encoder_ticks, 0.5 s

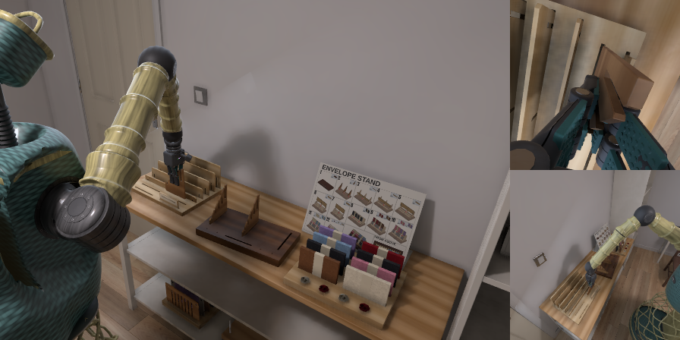R joints 125 -14 21 85 -15 -39 -44, 778 104 909, 0 0 -100, -98 18 0, 6. Torso joints 684. Base. Camera -430 -869 1744, 80 39 -45, 45 -89 3
3467,1885,2288,3021,1878,1599,1543,6,684,0,0,2048

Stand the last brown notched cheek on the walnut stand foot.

3492,1893,2297,3027,1881,1579,1541,0,684,0,0,2048
